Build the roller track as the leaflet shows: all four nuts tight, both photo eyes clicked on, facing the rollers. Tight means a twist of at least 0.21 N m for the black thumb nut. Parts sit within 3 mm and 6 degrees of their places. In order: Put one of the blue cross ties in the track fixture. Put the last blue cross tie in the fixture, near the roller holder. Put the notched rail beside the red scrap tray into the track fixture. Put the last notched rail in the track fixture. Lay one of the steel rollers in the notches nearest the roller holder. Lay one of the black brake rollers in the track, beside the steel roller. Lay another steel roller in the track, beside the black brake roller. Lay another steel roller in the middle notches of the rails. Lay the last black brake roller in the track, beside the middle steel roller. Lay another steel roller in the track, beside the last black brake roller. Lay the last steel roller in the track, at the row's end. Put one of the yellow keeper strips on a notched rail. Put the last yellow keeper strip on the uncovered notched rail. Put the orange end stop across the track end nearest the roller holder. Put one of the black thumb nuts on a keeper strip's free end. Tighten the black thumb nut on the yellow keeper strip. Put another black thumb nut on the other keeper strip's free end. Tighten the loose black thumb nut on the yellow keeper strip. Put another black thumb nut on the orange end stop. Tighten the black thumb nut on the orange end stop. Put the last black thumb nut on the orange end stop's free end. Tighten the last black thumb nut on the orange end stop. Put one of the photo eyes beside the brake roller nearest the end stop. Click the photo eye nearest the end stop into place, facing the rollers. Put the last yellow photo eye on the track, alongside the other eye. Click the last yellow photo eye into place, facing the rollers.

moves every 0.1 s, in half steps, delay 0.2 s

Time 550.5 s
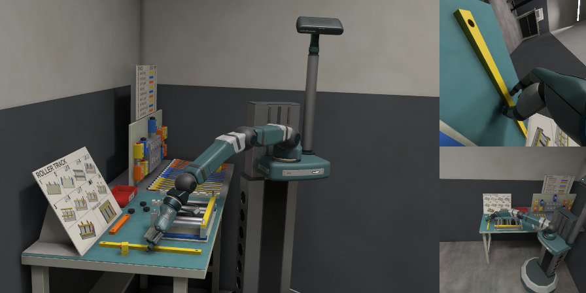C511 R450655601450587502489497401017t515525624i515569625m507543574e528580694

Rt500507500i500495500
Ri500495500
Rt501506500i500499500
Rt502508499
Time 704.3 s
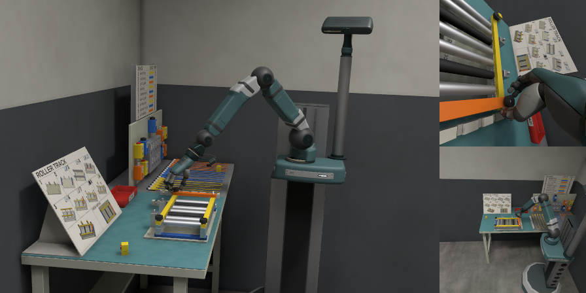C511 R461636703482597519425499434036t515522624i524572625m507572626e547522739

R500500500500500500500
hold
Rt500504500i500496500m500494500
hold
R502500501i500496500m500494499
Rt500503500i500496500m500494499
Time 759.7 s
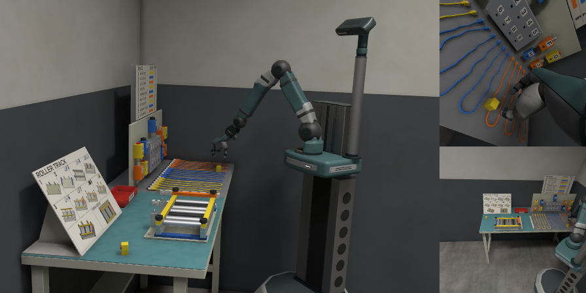C511 R505636870505598519403500526023t515521624i515573626m506543574e578514830

R498562499
R500542500
R500524500
R500510500
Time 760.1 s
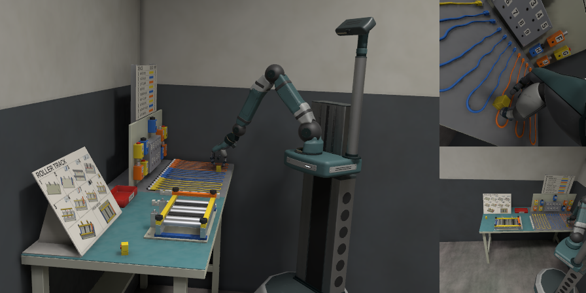C511 R505649870505598520403500525023t515521624i515573626m506543574e570520834

hold
hold
hold
hold
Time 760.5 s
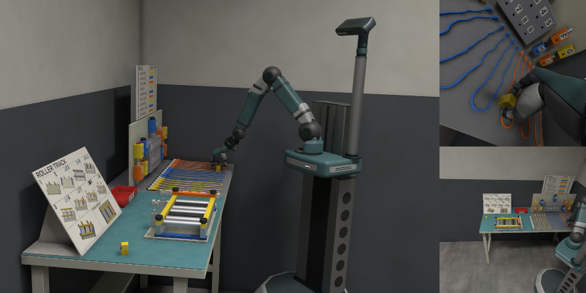C511 R505652870505598520403500525023t515521624i515573626m506543574e568522835

Rt500506500i500494500
hold
Rt500506500i500494500
Rt500505500i500494500
Rt500504500i500494500
Rt500504500i500494500
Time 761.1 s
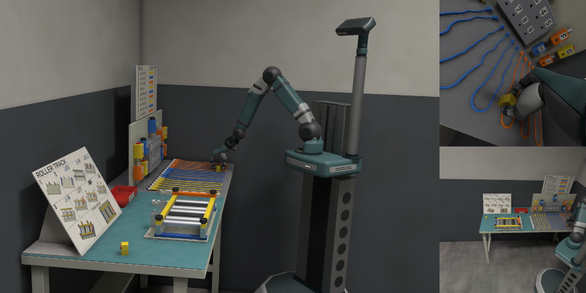C511 R505652870505598520403500525015t515526624i515568626m506543574e568522835

Rt500503499i500495499
Rt500509497i501490496m500500497
Rt501515495i502485494
Rt501516495m500500497
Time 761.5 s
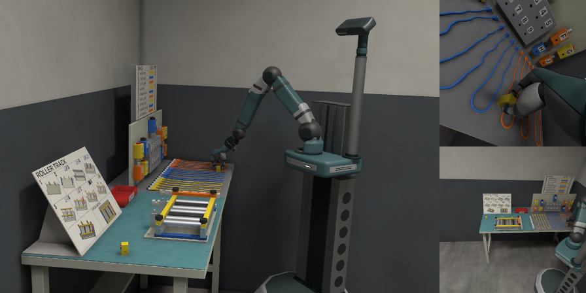C511 R505652870505598520403500525011t515528625i515564626m506543574e568522835

Rt501516495i502486495m500500497
Rm500500497
Rm500500497
Ri502485496m500500497
hold
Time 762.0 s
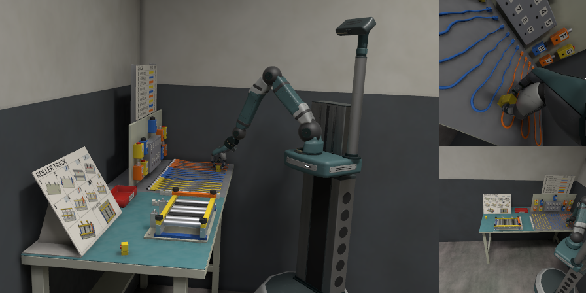C511 R505652870505598520403500525009t515530624i515563625m506544569e568522835

Rt501515496m500500497
hold
Ri503484495m500500497
R500496500
R500492500
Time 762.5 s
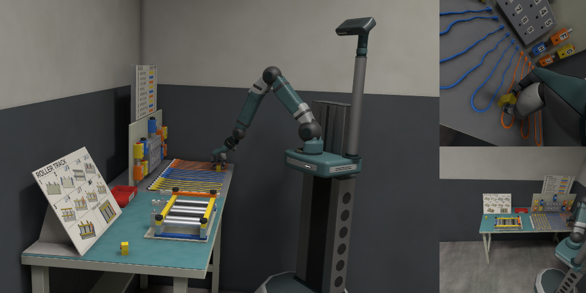C511 R505652870505598520403500525009t515530624i515563626m506544566e568522835

R500482500m500501499
R500470500
R500448500
R500426500
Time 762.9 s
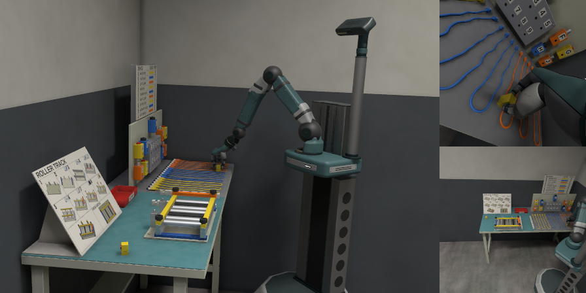C511 R505650870505598520403500525009t515530624i516563626m507544563e569521834

R503408500
R503400500
R500412500
R499434502
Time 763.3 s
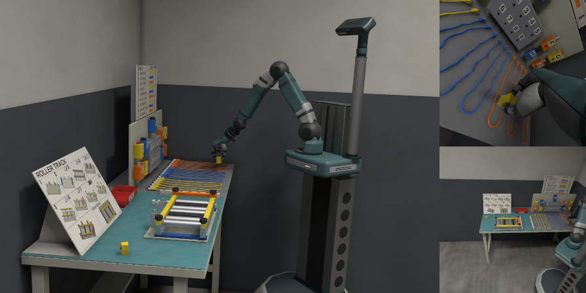C511 R505636870505598520403500525010t515530624i516563626m507545563e578514829

R499462502
hold
hold
hold
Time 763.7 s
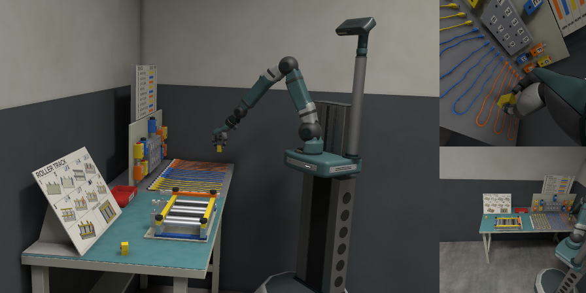C511 R505622870505598520403500525010t515530624i516563626m507545563e587509824

hold
hold
B502500503
B508500510
Rt503515496 B517500519
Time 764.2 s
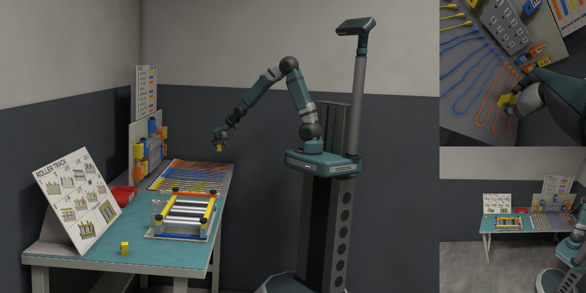C511 R505622870505598520403500525010t515530624i516563626m507545563e587509824

B527500525
R498500496 B536501531
B544501540
B551501550
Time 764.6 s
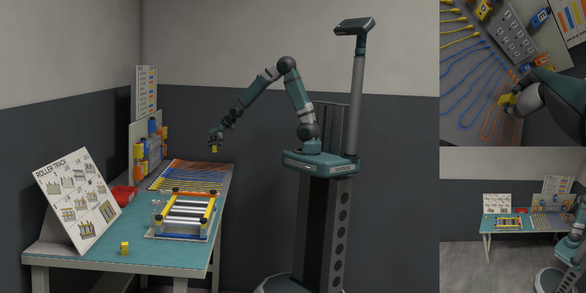C511 R497622858504598520402500519010t516530624i516563626m507545563e581509818

B558502557
R498500499 B564502567
B568503573
B571503579
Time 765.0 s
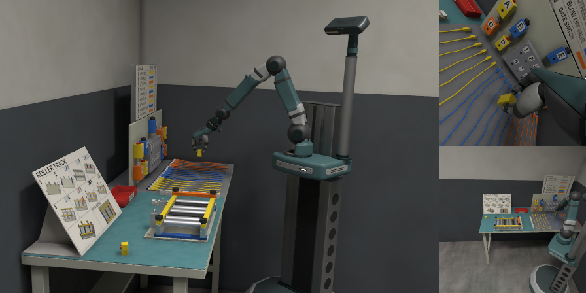C511 R476622825500598520400500503010t516530624i516563626m507545563e566509799

B573504583
B574504584
R501500498502498501500 B573505585
B571505584
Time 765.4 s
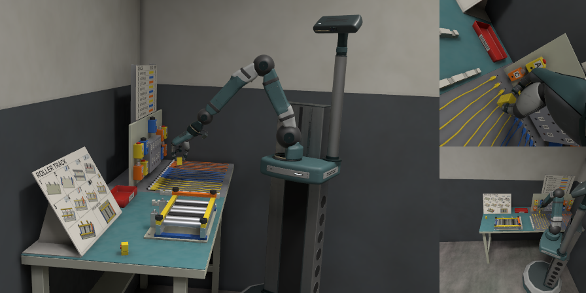C511 R455622773496598520402500482010t516530624i516563626m507545563e549509767

R503498500500500500500 B569505581
B566504575
B561503569
B554503563
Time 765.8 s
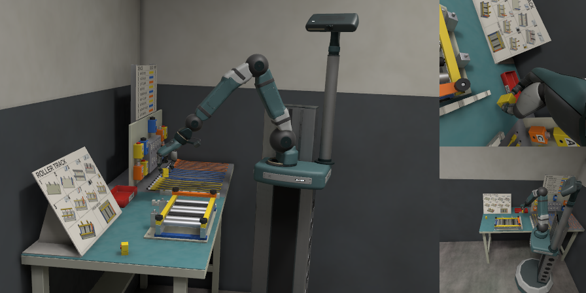C511 R447622715491598519409500458010t517530624i516563626m507545563e539509731

Rt500515496 B547503556
B540502546
B531501535
R499500502 B522501524
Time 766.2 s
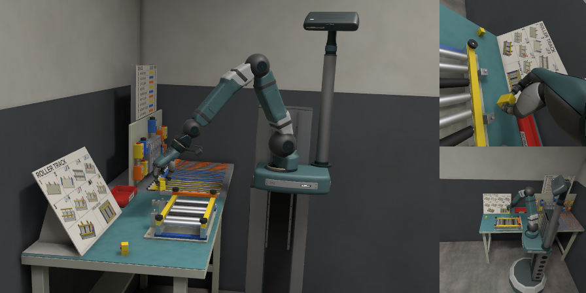C511 R450622670488598517418500443010t516530624i516563626m507545563e538509702

B512501515
R499498504
hold
hold
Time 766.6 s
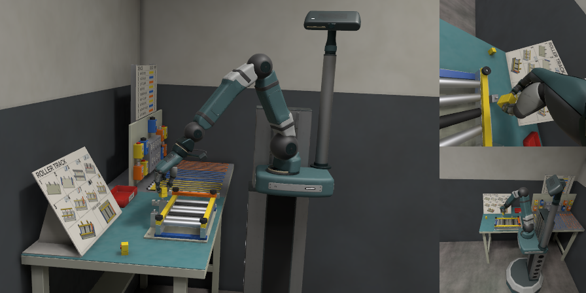C511 R454622651487598516423500437010t516530624i516563626m507545563e539509690

R501500498
hold
hold
hold
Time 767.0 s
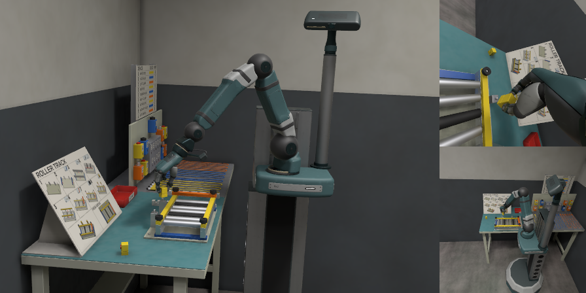C511 R454622651487598516423500437010t516530624i516563626m507545563e539509690

R498500519500504500500 B500500500
R495500542500508500500
R490500574502514501500
R487502597500520503500
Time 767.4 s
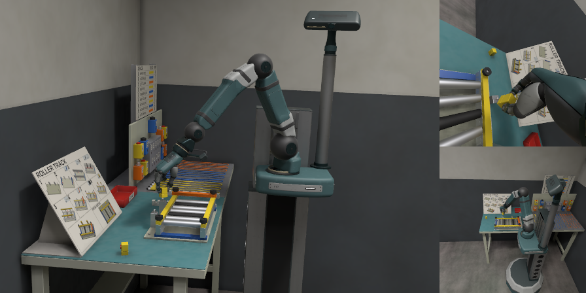C511 R454622652487598516422500437010t516530624i516563626m507545563e539509690

R485504611500524503500
R485506611502524501500
R489522591502518501500
R491540562502512501500
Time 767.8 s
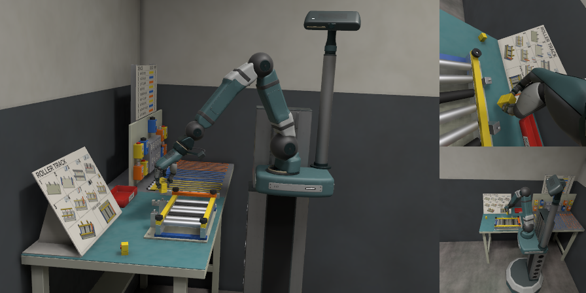C511 R451622669488598518415499448010t515530624i516563626m507545563e540508695

R495548535
R497540516
R501522506
R500508503500500500500
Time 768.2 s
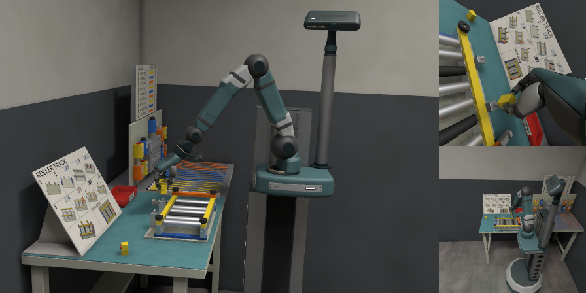C511 R450629682489598519410499456010t515530624i516563626m507545563e535509698

Rt502515495
hold
hold
hold
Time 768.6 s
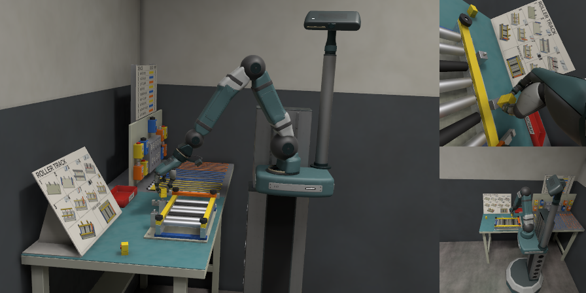C511 R450632683489597520410499456010t516530624i516563626m507545563e533511697

R500502500500500503500
R500506500
R501510498500498503500
R501510498500498503500
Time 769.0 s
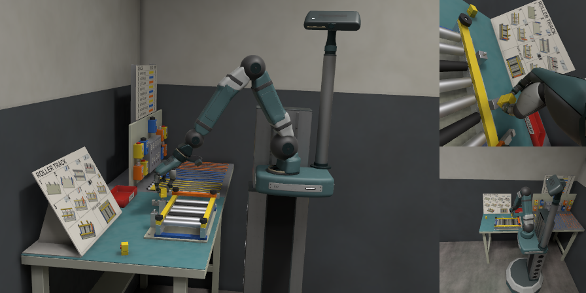C511 R450632683489597520410499456009t516530624i516563626m507545563e533511697

R500510500
R500510500
R500508500
R500506500
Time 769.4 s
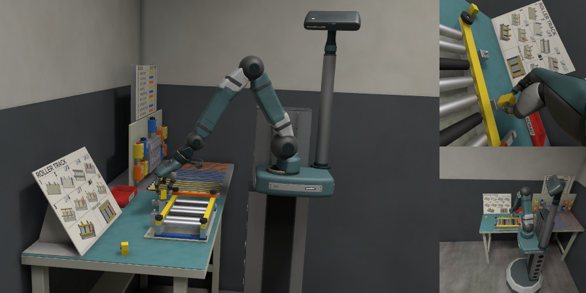C511 R450634683487597520410497456009t516530624i516563626m507545563e532511697

hold
hold
hold
hold
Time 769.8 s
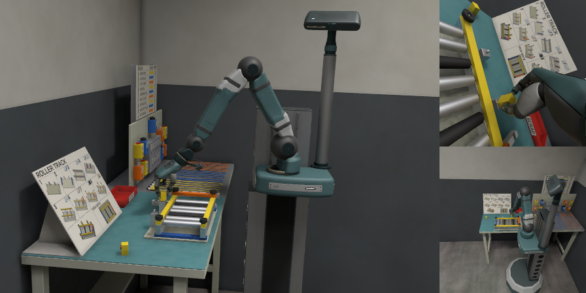C511 R450635683487597520410497456009t516530624i516563626m507545563e530512697

R500500500498502499500
R500500500496506499500
R499498502491512498500
R500498503488516496500
R500498503487518494500
R499500502487518494500
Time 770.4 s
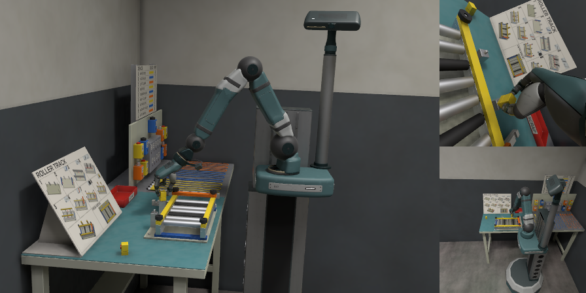C511 R450635683488598517409496459009t516530624i516563626m507545563e530512697

R499500502485520496500
R499500502485520496500
R500498503487518494500
R499498502488518496500
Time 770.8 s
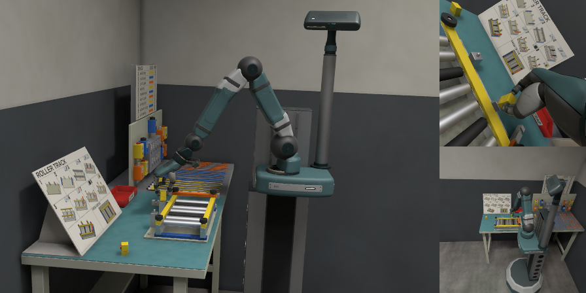C511 R450635683494599509404497472009t516530624i516563626m507545563e530512698

R499498502487518497500
R500500500487518497500
R502500501487518497500
R502500501487520497500
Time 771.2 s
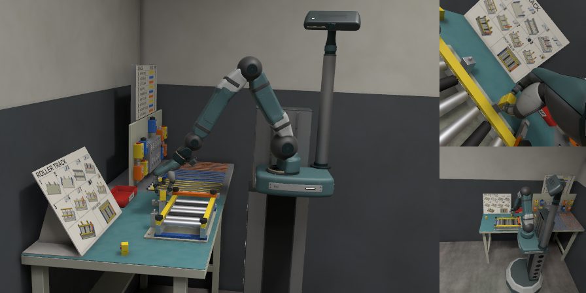C511 R450635683497600500401497485009t515530624i516563626m507545563e530512698

R500500503487520497500t504514496i502484494
R502500501486518499500
R502500501486518502500
R502500501486518502500
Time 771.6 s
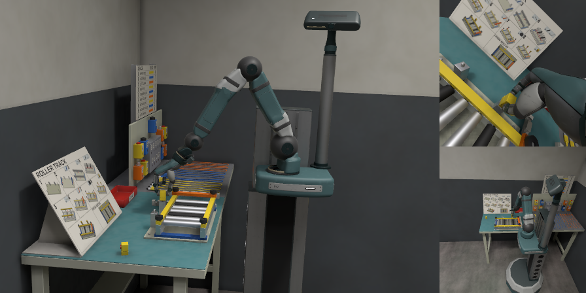C511 R450635683499600491400499499009t515530624i516563626m507545563e530512699

R502500501486518502500
R503500500485518503500
R503500500485518503500
R503500500485518503500
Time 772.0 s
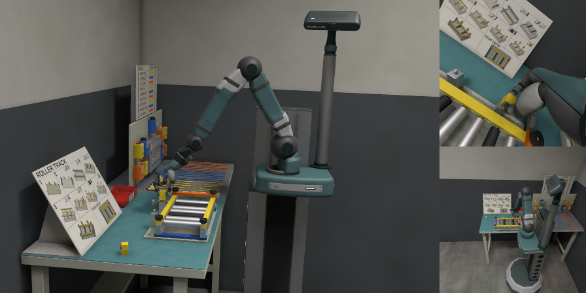C511 R450635684496598482401498512010t516530624i515563625m507545563e530512699

R502500501485518503500
R502500501486518504500
R503500500486516504500
R503502500483516505500
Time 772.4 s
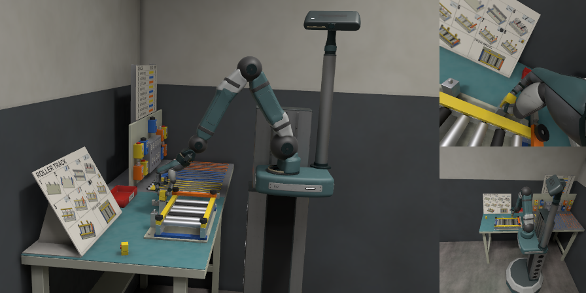C511 R450635684491596472403498525010t516530624i515563625m507545563e530512699

R503502500483518505500
R502502501485516503500
R500500500489512501500t502515496
R501500498492508501500
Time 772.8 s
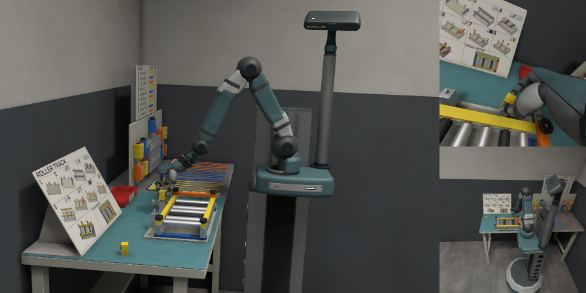C511 R450635684484592464407499537010t516530624i515563625m507545563e530512700

R501500498496504502500
hold
hold
hold
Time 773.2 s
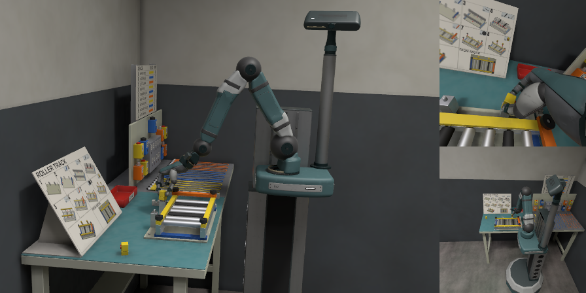C511 R450635684481589459410500543010t515529624i515563625m507545563e529512700

hold
Rt501508498i501492498
Rt499500500i500499500
Rt500498500i500502500
Rt500496500i500504500
Rt501490500i500510500m500500502
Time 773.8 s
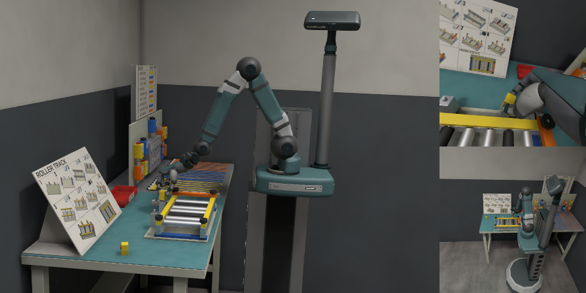C511 R450635684481589459410500543011t515529624i515564625m507545563e529512700

Rt500488500i500513500m500500504
Rt500491500i500509500m500500506
Rt500496500m500500506
Rm500500506
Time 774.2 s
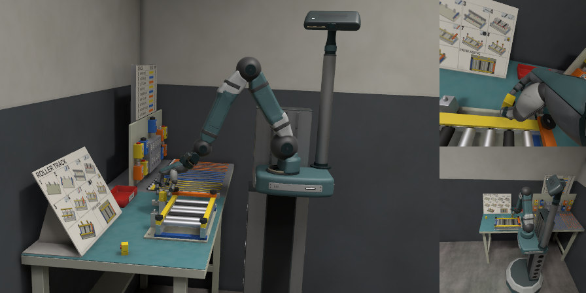C511 R450635684481589459410500543025t515520624i515573626m507545565e529512700

Rm500499505
hold
hold
R500500500501498498500
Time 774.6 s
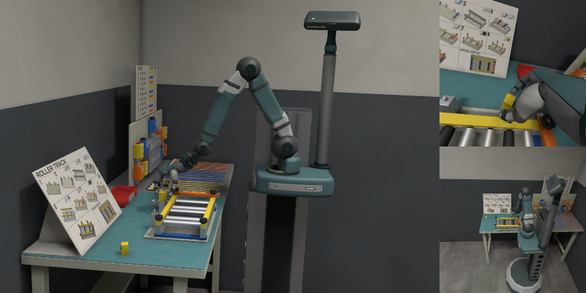C511 R450635684481589459410500543031t515516624i515577625m507544573e529512700

R498500499507494498500
R498500499512486497500
R498498496519478495500
R498498496523474493500
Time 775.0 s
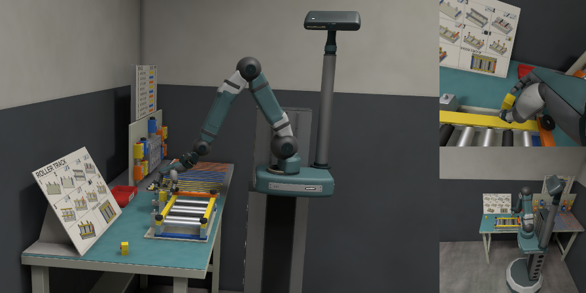C511 R450635684483591462408500540030t515516624i515577625m507544574e529512700

R497498498525470494500
R498498496525470494500
R498498496525468494500
R498498496524468496500
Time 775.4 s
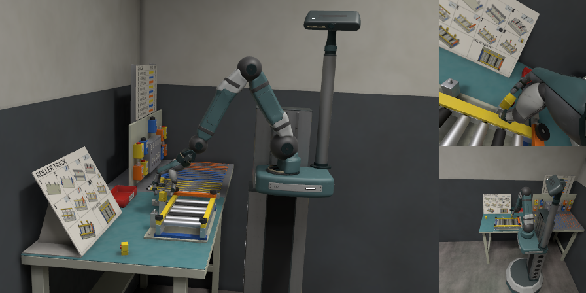C511 R450635684492597475402498522030t515516624i515577625m507544574e530512699

R498500496524468499500
R499500494523468500500
R499500494523468500500
R499498494522468502500
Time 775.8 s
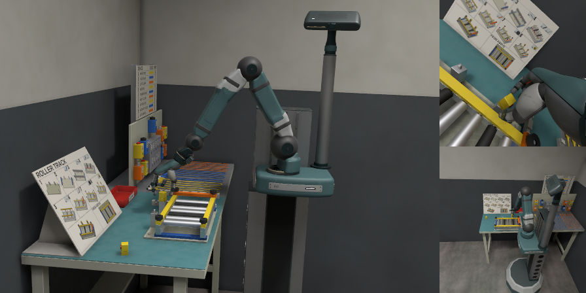C511 R450635684498600491400498499030t515516624i515577625m507544574e530512699

R501500496523468503500
R504500495522468505500
R502500494522468507500
R502500494522468507500
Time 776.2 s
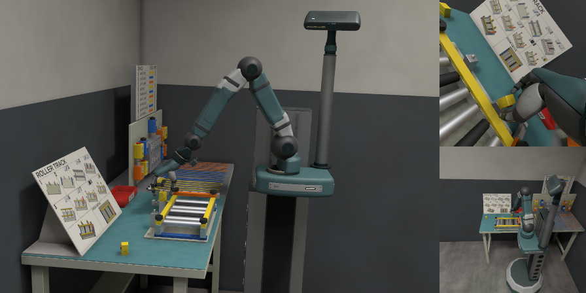C511 R450635683497600507403499476030t515516624i515577625m507544574e530512698

R504500495522468510500
R504502495521468512500
R504502495523468513500
R504502498523470513500
